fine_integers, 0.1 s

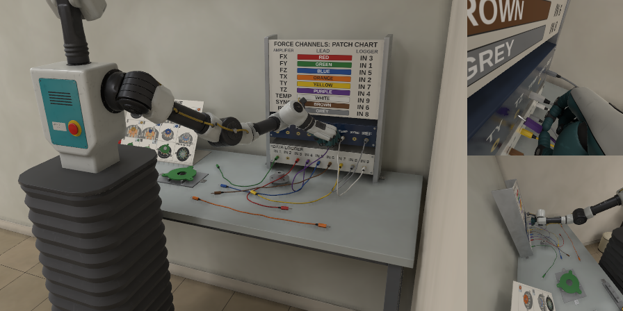R 620 -601 152, 40 -12 -91, 4 -99 15, 0, tips 18 37 106, 19 53 109, 7 45 64, -10 42 57, -22 41 52. Base. Camera -933 -920 736, 84 40 -36, 41 -91 -5
61953,-60075,15238,29411,1049,6154,0,1753,3697,10643,1921,5281,10859,680,4497,6432,-1006,4230,5715,-2170,4113,5179,0,0,0

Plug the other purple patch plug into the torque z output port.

62282,-60002,15404,29368,1046,6232,0,1783,4146,10464,1997,4802,10559,681,4497,6394,-1017,4227,5710,-2189,4198,5171,6,-5,0
